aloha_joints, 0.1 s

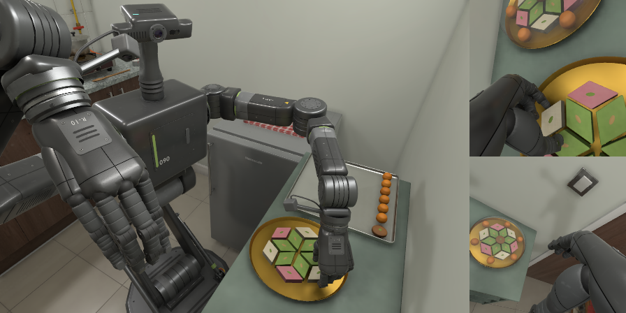R joints 121 55 -59 94 -94 113 -144, 424 -322 398, 0 0 -100, 100 0 0, 96, tips 15 -12 123, 21 106 124, 4 106 125, -13 107 122, -28 104 102. L joints 96 19 -98 73 93 -62 5, 564 37 30, -16 20 -97, -64 72 26, 28, tips 15 -17 124, 15 -76 125, 6 -43 74, -10 -40 66, -21 -39 59. Torso joints 278. Base. Camera 669 -420 655, -53 63 -57, 76 66 2
[1.682, 0.339, -1.707, 1.270, 1.619, -1.090, 0.084, 0.29, 0.015, -0.017, 0.124, 0.015, -0.076, 0.125, 0.006, -0.043, 0.074, -0.010, -0.040, 0.066, -0.021, -0.039, 0.059, 2.104, 0.967, -1.038, 1.638, -1.648, 1.972, -2.513, 1.00, 0.015, -0.012, 0.123, 0.021, 0.106, 0.124, 0.004, 0.106, 0.125, -0.013, 0.107, 0.122, -0.028, 0.104, 0.102, 0.278, 0.000, 0.000, 0.000]

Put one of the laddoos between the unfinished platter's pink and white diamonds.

[1.705, 0.337, -1.690, 1.262, 1.633, -1.121, 0.082, 0.29, 0.015, -0.018, 0.124, 0.015, -0.075, 0.125, 0.006, -0.043, 0.074, -0.010, -0.040, 0.066, -0.021, -0.039, 0.059, 2.104, 0.967, -1.038, 1.638, -1.648, 1.972, -2.513, 1.00, 0.015, -0.012, 0.123, 0.021, 0.106, 0.124, 0.004, 0.106, 0.125, -0.013, 0.107, 0.122, -0.028, 0.104, 0.102, 0.278, 0.000, 0.000, 0.000]
